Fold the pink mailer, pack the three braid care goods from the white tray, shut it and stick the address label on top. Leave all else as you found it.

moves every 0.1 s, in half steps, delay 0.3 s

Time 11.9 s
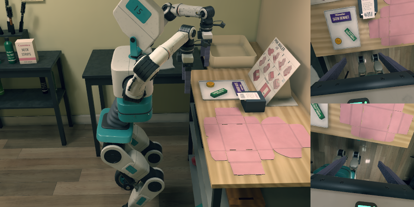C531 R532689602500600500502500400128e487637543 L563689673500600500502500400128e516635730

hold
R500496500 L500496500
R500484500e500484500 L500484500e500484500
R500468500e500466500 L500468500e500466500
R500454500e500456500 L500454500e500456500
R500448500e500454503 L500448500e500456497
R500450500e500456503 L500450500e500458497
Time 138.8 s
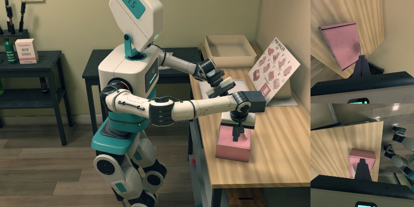C531 R580718533510593536403500526000e502652486 L589711565551575459575437479000e557699657

R502500504499500501527 L469562507495500487500
R512506528490500502500 L461572510495500482500
R522512553482500505500 L458566510495500479500
R531514569475500507500 L468556508495500482500e477536531
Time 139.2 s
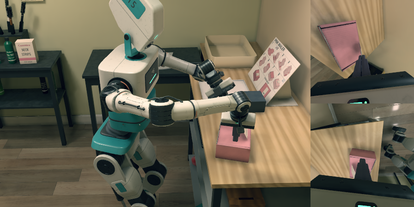C531 R580718533510593536403500526000e502652487 L586716565553573457573435480000e555704661

R536516579471500508500 L479544505495500485500e510476531
R536526582469500507500 L489528503498500490500e525452523
R532536581472500507500 L497512503500500497513e516470512
R524546568476500505500
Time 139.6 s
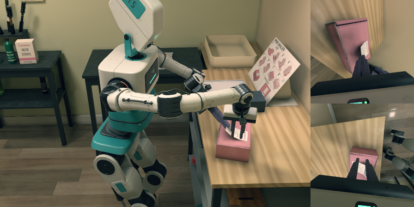C531 R585721545506597522403500525027e515648504 L579729567563563455563424483000e552708668

R516552553483500504500
R508552529492500503500
R503548511
R501530501500500500500
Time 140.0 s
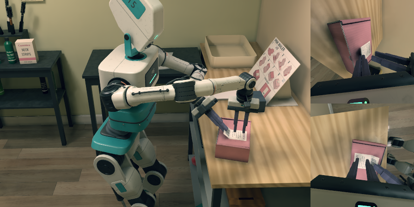C531 R591729561500600503403499526027e526653527 L578731567565560454561422484013e554704669

hold
hold
R499518499
hold
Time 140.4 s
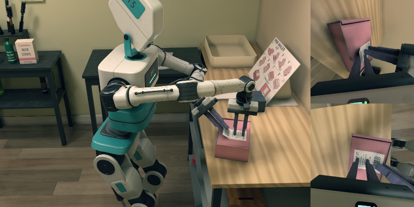C531 R592735564499600500403499526026e527656530 L578731567565560454561422484013e554704669

hold
hold
L503502500
L504504501
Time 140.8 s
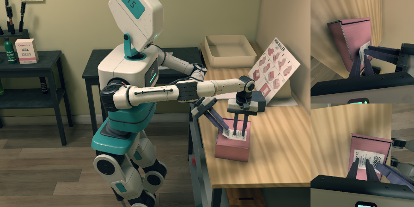C531 R592735564500600500403500526026e527656530 L578731567565560454561422484013e554704669

hold
L503502500
hold
hold
L489488509
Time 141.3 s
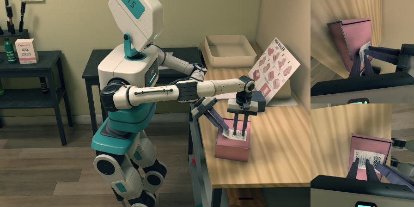C531 R592735564500600500403500526026e527656530 L578731567565560454561422484013e554704669

R500518500500500500500 L475474521501498501527
L473468529508490500500e513478480
R499518499500500497500 L477466536516482501540e525452455
L481464548520478505532e531430452
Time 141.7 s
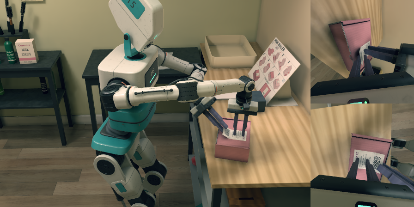C531 R592735564500600500403500526026e527656530 L575729569565561455561422484013e554704670

R497516500 L493462561522476509500e528418469
R489498503 L512464576515484516500e520412532
R476482505500500503500 L531468588505492527500e504414599
R462480511 L538472595498498531500e481440632
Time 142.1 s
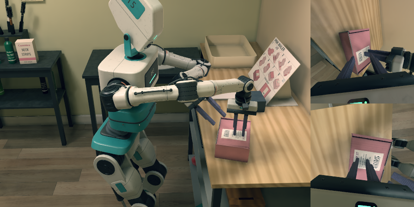C531 R592735564501600500403501526026e526655529 L571720580569567473565426483060e560690662

R452496513 L539472593493502531500e460470638
R466520507e491488481 L540474589493502531500e451482627
R487532502e498502496 L543474586493502531500
R496522502500500497500 L539476579493502529500
